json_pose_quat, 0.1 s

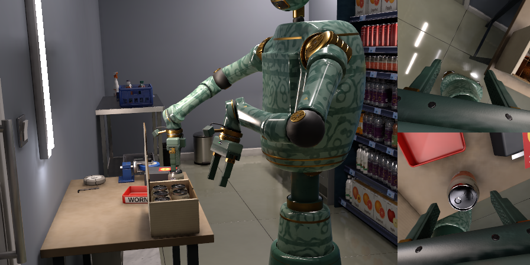R 406 -393 931, 1 1 -100, -31 -95 -2, 87. L 357 191 1025, 34 6 -94, 20 -98 1, 75. Base. Camera 651 1542 1417, -17 -97 -18, -98 18 -4
{"right": {"position": [0.406, -0.393, 0.931], "rotation": [0.007, -0.987, 0.159, -0.004], "gripper": 0.087}, "left": {"position": [0.357, 0.191, 1.025], "rotation": [0.013, -0.980, -0.102, -0.173], "gripper": 0.075}, "base": [0.000, 0.000, 0.000]}

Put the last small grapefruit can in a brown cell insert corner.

{"right": {"position": [0.408, -0.391, 0.898], "rotation": [0.007, -0.987, 0.159, -0.005]}, "left": {"position": [0.358, 0.191, 1.025]}}
